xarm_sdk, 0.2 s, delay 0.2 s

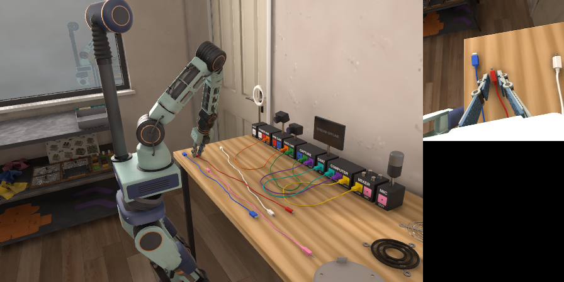R 323 294 24, -7 50 -86, 99 13 0, 23. Base. Camera -215 -1141 685, 37 85 -36, 90 -42 -6
arm.set_servo_cartesian([322.8, 294.4, 24.3, -179.8, -30.2, 97.6])
arm.set_gripper_position(141)
base.move(0.0, 0.0, 0.0)

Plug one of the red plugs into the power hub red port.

arm.set_servo_cartesian([322.6, 294.3, 21.4, -180.0, -30.2, 97.7])
arm.set_gripper_position(79)
base.move(-0.1, 0.0, 0.0)
